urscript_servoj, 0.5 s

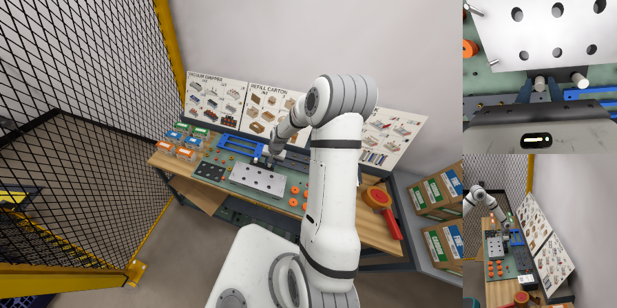R joints -25 40 110 0 29 20, 516 215 872, 0 0 -100, -10 99 0, 33. Torso joints 549. Base. Camera -9 184 1573, 55 28 -79, 46 -89 0
servoj([-0.4421, 0.7058, 1.9216, -0.0044, 0.5116, 0.3432])
rq_move(178)
set_torso([0.549])
set_base([0.000, 0.000, 0.0000])

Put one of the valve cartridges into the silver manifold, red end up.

servoj([-0.3925, 0.5946, 1.9542, -0.0032, 0.5907, 0.2924])
set_base([0.000, 0.000, 0.0001])
